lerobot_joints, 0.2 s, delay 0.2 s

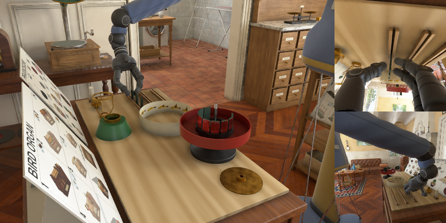R joints 90 54 -111 72 -55 47 -70, 837 -412 60, -6 68 -73, -99 -11 -2, 16, tips 0 -20 177, 15 19 178, -15 19 178. Torso joints 738. Camera 1069 731 493, -30 -86 -42, -94 33 0
{"j1.pos": 90.4, "j2.pos": 53.8, "j3.pos": -111.4, "j4.pos": 72.5, "j5.pos": -55.4, "j6.pos": 47.2, "j7.pos": -70.1, "grip.pos": 11, "thumb_x.pos": 0.0, "thumb_y.pos": -20.3, "thumb_z.pos": 176.7, "index_x.pos": 15.2, "index_y.pos": 18.8, "index_z.pos": 177.9, "middle_x.pos": -15.2, "middle_y.pos": 18.5, "middle_z.pos": 178.0, "t1.pos": 738.1}

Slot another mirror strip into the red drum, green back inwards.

{"j1.pos": 90.4, "j2.pos": 53.8, "j3.pos": -111.4, "j4.pos": 72.5, "j5.pos": -55.4, "j6.pos": 47.1, "j7.pos": -70.1, "grip.pos": 0, "thumb_x.pos": 0.0, "thumb_y.pos": -11.3, "thumb_z.pos": 176.7, "index_x.pos": 15.2, "index_y.pos": 10.8, "index_z.pos": 177.9, "middle_x.pos": -15.2, "middle_y.pos": 9.8, "middle_z.pos": 178.0, "t1.pos": 738.1}
